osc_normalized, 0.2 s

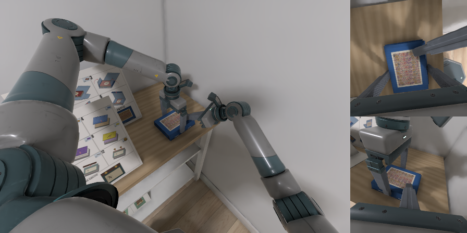R 597 272 45, 5 79 -61, 100 -6 0, 0. L 548 326 25, 1 0 -100, -30 -95 0, 125. Base. Head 32 46. Camera 122 44 589, 59 37 -72, 53 -85 0

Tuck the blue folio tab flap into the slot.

[0.000, 0.000, 0.000, 0.000, 0.000, 0.000, 1.00, -0.003, -0.002, -0.003, -0.001, -0.001, -0.002, -0.81, 0.000, 0.000, 0.000, 0.000, 0.000]
